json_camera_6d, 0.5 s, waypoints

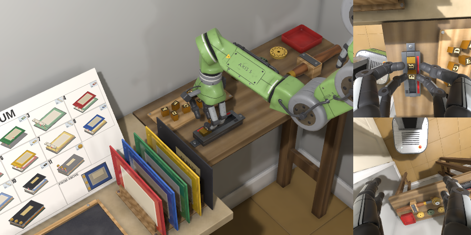R 496 -145 1518, 5 72 69, -95 24 -19, 126, tips 18 -74 147, 18 74 147, -18 74 147, -18 -74 147. L 87 10 1647, -1 75 66, -54 -56 63, 26, tips 18 21 130, 18 -21 130, -18 -16 148, -18 16 148. Base. Camera 1210, -5 -72 -69
{"right": {"position": [0.496, -0.145, 1.518], "rotation": [0.301, 0.649, -0.699, -0.952, 0.243, -0.185], "gripper": 0.126, "thumb": [0.018, -0.074, 0.147], "index": [0.018, 0.074, 0.147], "middle": [-0.018, 0.074, 0.147], "ring": [-0.018, -0.074, 0.147]}, "left": {"position": [0.087, 0.010, 1.647], "rotation": [-0.843, 0.346, -0.412, -0.538, -0.563, 0.628], "gripper": 0.026, "thumb": [0.018, 0.021, 0.130], "index": [0.018, -0.021, 0.130], "middle": [-0.018, -0.016, 0.148], "ring": [-0.018, 0.016, 0.148]}, "base": [0.000, 0.000, 0.000]}

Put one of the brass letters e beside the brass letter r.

{"right": {"position": [0.497, -0.145, 1.517], "rotation": [0.301, 0.649, -0.699, -0.952, 0.243, -0.185], "gripper": 0.126, "thumb": [0.018, -0.074, 0.147], "index": [0.018, 0.074, 0.147], "middle": [-0.018, 0.074, 0.147], "ring": [-0.018, -0.074, 0.147]}, "left": {"position": [0.088, 0.019, 1.653], "rotation": [-0.834, 0.356, -0.422, -0.552, -0.555, 0.622], "gripper": 0.027, "thumb": [0.018, 0.021, 0.130], "index": [0.018, -0.021, 0.131], "middle": [-0.018, -0.003, 0.144], "ring": [-0.018, 0.004, 0.143]}, "base": [0.000, 0.000, 0.000]}
